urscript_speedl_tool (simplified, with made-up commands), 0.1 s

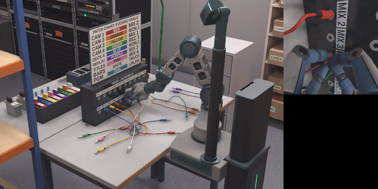R -71 1073 2230, -66 54 52, 13 -60 79, 14, tips 0 -21 157, 11 0 153, 0 12 153, -20 0 157. Base. Camera 2016, 0 43 90, 100 0 0

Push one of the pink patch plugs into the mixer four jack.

speedl(in_tool([-0.001, -0.009, -0.129, 0.00, 0.00, 0.00]), a=5)
rq_move(236)
set_thumb([0.000, 0.000, 0.000])
set_index([0.000, 0.000, 0.000])
set_middle([0.000, 0.000, 0.000])
set_ring([0.000, 0.000, 0.000])
set_base([0.000, 0.000, 0.00])
